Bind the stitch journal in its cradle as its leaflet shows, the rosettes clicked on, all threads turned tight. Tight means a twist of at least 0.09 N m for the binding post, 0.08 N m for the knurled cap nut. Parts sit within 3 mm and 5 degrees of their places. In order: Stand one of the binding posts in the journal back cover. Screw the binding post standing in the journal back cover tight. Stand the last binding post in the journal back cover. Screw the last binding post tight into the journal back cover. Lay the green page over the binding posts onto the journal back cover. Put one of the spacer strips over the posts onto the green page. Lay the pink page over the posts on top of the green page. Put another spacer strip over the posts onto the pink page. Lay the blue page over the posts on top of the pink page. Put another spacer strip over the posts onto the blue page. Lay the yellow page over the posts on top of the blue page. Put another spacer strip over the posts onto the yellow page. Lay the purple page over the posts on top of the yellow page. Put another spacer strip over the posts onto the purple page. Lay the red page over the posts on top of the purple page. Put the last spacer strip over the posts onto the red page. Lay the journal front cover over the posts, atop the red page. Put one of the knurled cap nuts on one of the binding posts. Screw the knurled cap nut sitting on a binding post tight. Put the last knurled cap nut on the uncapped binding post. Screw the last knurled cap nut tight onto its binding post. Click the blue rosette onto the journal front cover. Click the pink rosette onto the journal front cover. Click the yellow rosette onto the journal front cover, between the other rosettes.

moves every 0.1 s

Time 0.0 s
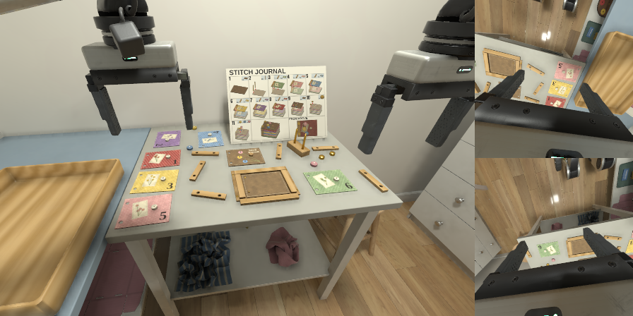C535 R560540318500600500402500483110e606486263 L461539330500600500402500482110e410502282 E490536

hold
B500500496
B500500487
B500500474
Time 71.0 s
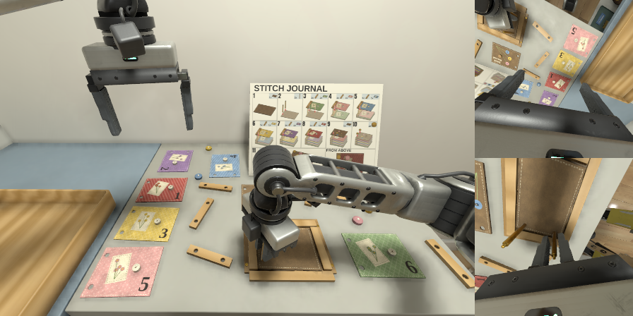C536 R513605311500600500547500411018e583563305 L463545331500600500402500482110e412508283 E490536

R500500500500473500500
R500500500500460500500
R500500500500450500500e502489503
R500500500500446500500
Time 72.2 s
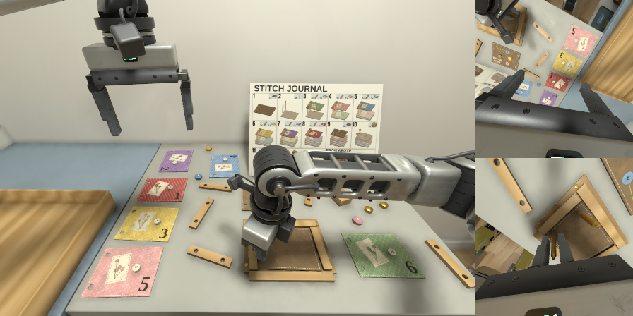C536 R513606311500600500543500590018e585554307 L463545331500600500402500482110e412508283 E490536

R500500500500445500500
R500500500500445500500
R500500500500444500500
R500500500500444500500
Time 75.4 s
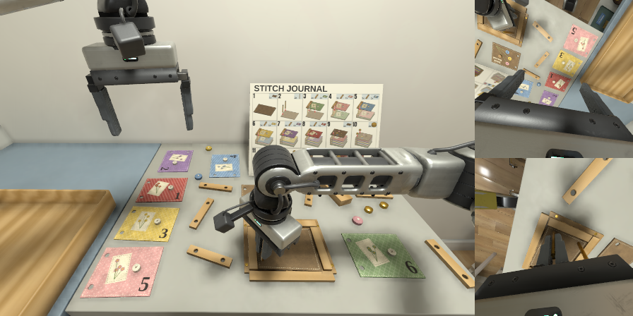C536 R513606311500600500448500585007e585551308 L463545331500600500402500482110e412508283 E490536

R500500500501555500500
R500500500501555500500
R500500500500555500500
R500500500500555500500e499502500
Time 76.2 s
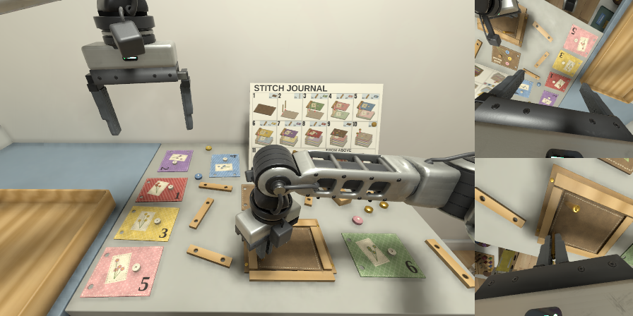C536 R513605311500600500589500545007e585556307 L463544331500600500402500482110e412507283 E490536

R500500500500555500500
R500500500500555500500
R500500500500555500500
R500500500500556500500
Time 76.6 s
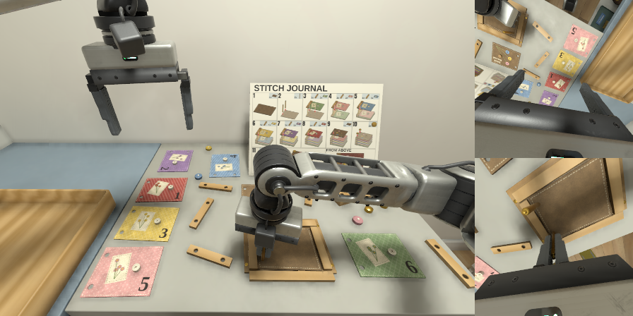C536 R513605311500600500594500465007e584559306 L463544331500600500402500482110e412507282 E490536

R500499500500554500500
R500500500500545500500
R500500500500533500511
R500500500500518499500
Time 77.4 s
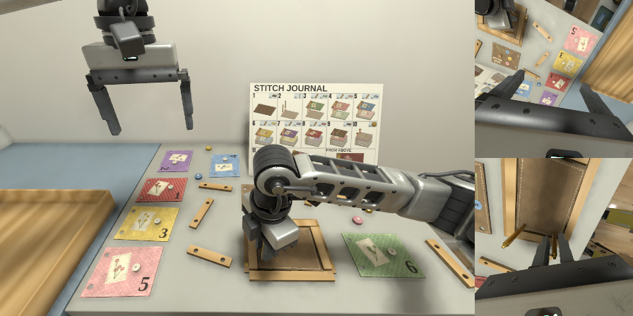C536 R513605311500600500547500411018e583562305 L463544331500600500402500482110e412507282 E490536

hold
hold
R500500500500487500500
R500500500500473500500
R500500500500460500500
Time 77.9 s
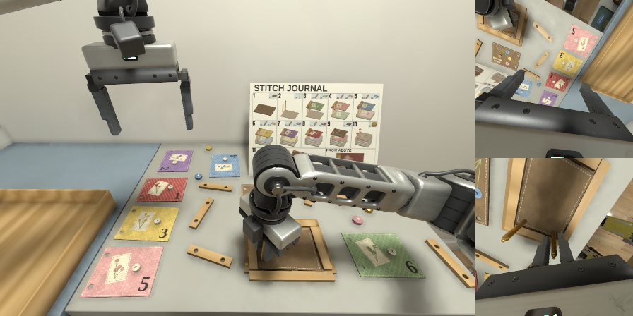C536 R513605311500600500563500422018e584562305 L463544331500600500402500482110e412507282 E490536

R500500500500450500500
R500500500500446500500e502489503
R500500500500445500500
R500500500500445500500
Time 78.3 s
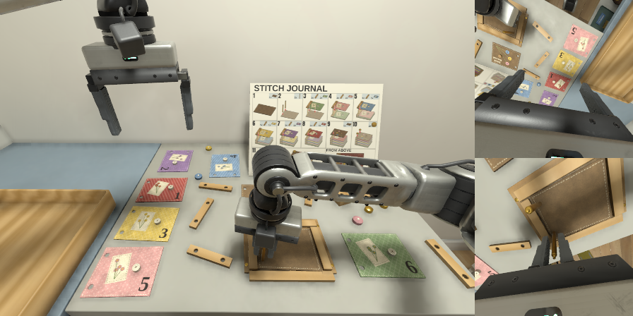C536 R513605311500600500599500489018e584558307 L463544331500600500402500482110e412507282 E490536

R500500500500445500500
R500499501500445500500
R500500500500444500500
R500500500500444500500
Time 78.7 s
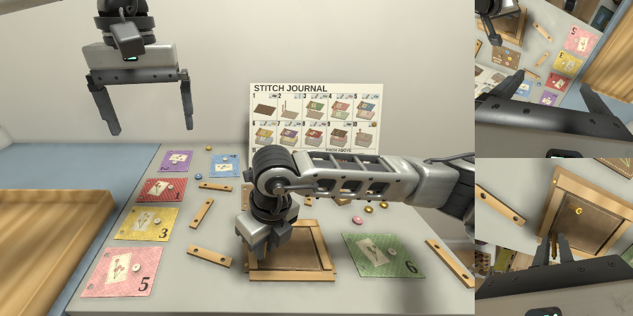C536 R513605311500600500575500566018e584555307 L463544331500600500402500482110e412507282 E490536

R500500500500445500500
R500500500499445500500
R500500500500445500500
R500500500500445500500
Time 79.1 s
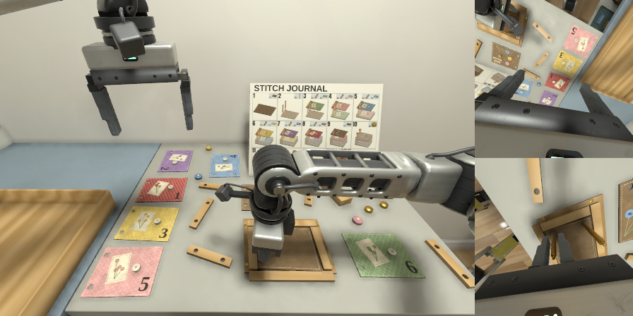C536 R513605311500600500503500600018e585553308 L463544331500600500402500482110e412507282 E490536

R500500500500445500500
R500500500500445500500
R500500500500444500500e500490502
R500500500500444500500
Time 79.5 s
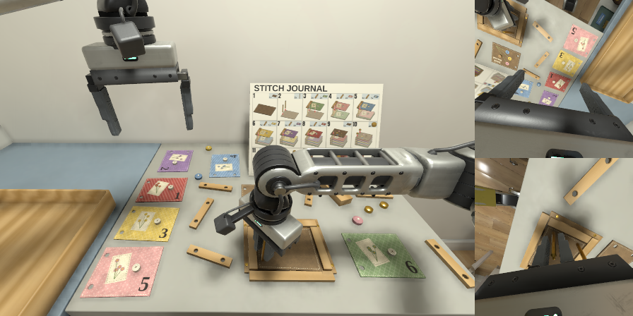C536 R513605311500600500428500569018e585550308 L463544331500600500402500482110e412507282 E490536

R500500500500445500500
R500500500500445500500
R500499500500445500500
R500500500500445499500
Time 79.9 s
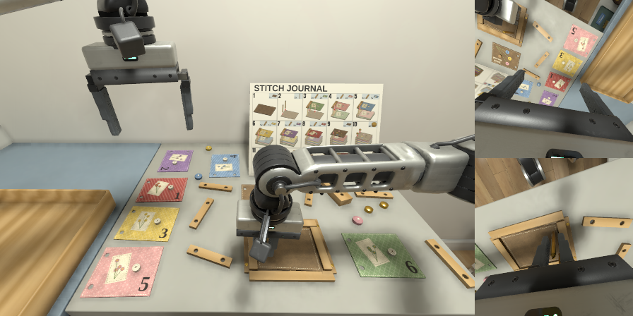C536 R512605311499600500400499494018e585547309 L463544331500600500402500482110e412507282 E490536

R500500500500445499500
R500500500500445500500
R500500500500446500500
R500500500500455500500
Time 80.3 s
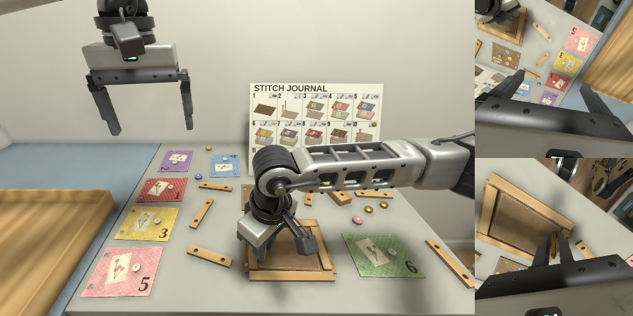C536 R513605311500600500436500423018e585546309 L463544331500600500402500482110e412507282 E490536

R500500500500466500482
R500500500500481500500
hold
hold
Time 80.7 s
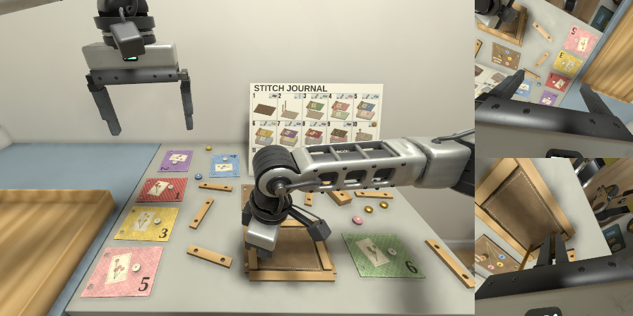C536 R513605311500600500464500407007e585545309 L463544331500600500402500482110e412507282 E490536

R500500500500502500500
R500500500500513500500
R500500500500526500500
R500500500500540500500
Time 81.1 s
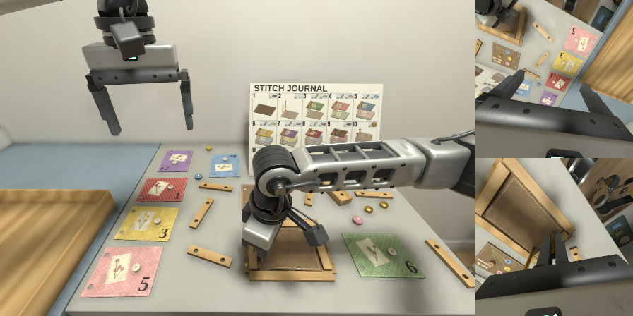C536 R513605311500600500446500416007e585546309 L463544331500600500402500482110e412507282 E490536

R500500500500550500500e500501500
R500500500500554500500
R500500500500555500500
R500500500500555500500
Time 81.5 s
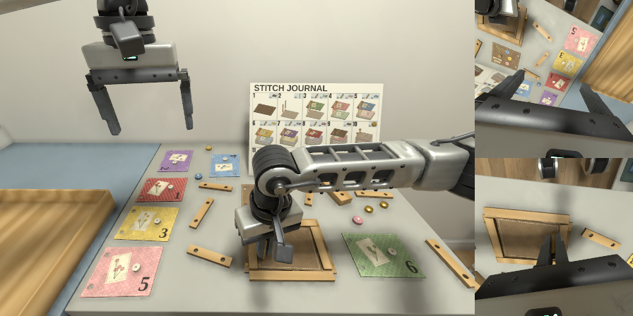C536 R513605311500600500402500478007e585547309 L463544331500600500402500482110e412507282 E490536

R500500500500555500500
R500500500500556500500
R500500500500556501500
R500500500500555501500
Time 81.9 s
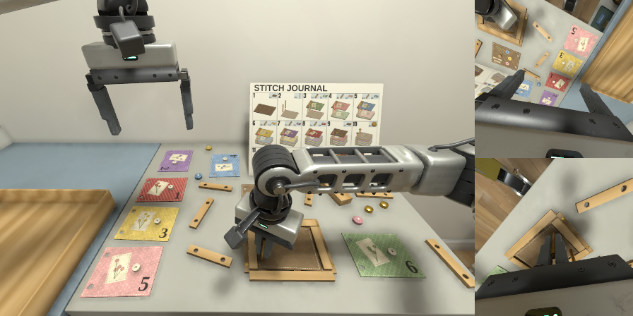C536 R513605311500600500418500557007e585550308 L463544331500600500402500482110e412507282 E490536

R500500500500555500500
R500500500500555500500e498501500
R500500500500555500500
R500500500500555500500
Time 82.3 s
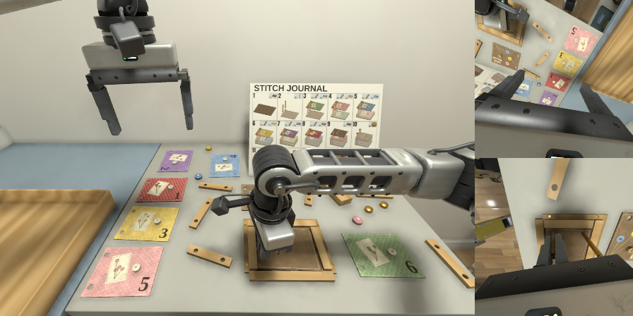C536 R513605311500600500486500599007e585551308 L463544331500600500402500482110e412507282 E490536

R500500500500556500500
R500500500501556500500
R500500500501555500500
R500499501500555500500
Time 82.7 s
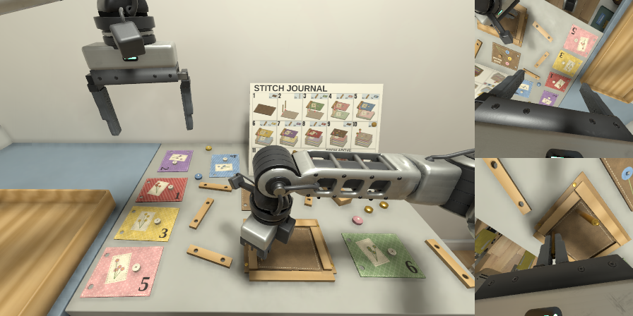C536 R513605311500600500564500577007e585554307 L463544331500600500402500482110e412507283 E490536

R500500501500555500500
R500500501501555500500
R500500501501556500500
R500500500500556500500
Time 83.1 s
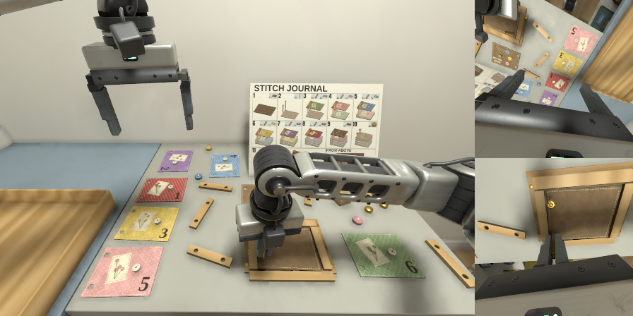C536 R513605311500600500600500506007e585558307 L463544331500600500402500482110e412507283 E490536

R500500500500556500500
R500500500500556500500e499505499
R500500500500554500500
R500500500500545500500
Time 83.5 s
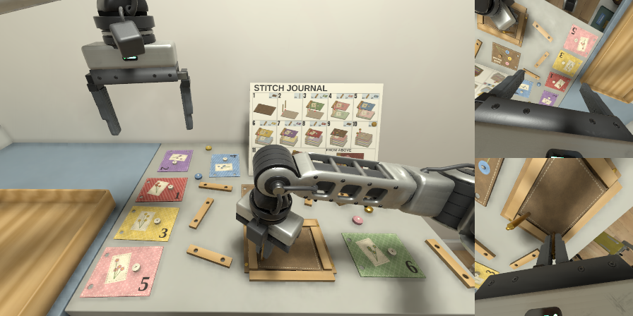C536 R513605311500600500572500431007e584560306 L463544331500600500402500482110e412507282 E490536

R500500500500534500500
R500500500500519500500
R500500500500507500500
hold
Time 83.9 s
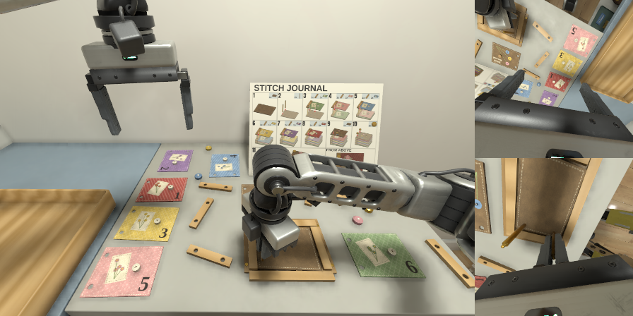C536 R513605311500600500547500412007e584562305 L463544331500600500402500482110e412507282 E490536

hold
R500500500500500500511
hold
hold
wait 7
